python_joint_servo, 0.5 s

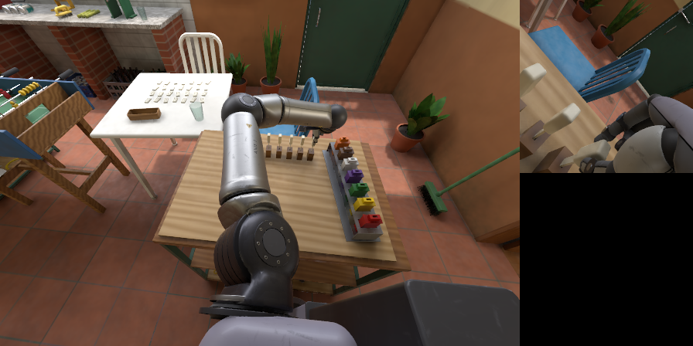R joints 119 70 -99 87 118 -61 -82, -108 -668 899, 0 0 -100, -2 -100 0, 8, tips 13 23 104, 13 51 105, 6 36 62, -8 33 55. Torso joints 753. Base. Head -85 52. Camera 56 -78 1419, 5 -61 -79, -100 -9 0
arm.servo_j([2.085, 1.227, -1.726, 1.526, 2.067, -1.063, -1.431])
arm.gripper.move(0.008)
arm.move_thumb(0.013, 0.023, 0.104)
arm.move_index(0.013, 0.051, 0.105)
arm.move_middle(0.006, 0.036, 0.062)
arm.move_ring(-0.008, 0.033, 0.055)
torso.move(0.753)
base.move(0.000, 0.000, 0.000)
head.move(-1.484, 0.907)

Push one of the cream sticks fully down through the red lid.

arm.servo_j([2.043, 1.172, -1.885, 1.569, 2.011, -1.215, -1.284])
arm.gripper.move(0.000)
arm.move_thumb(0.015, 0.042, 0.099)
arm.move_index(0.016, 0.034, 0.099)
arm.move_middle(0.006, 0.037, 0.057)
arm.move_ring(-0.008, 0.034, 0.051)
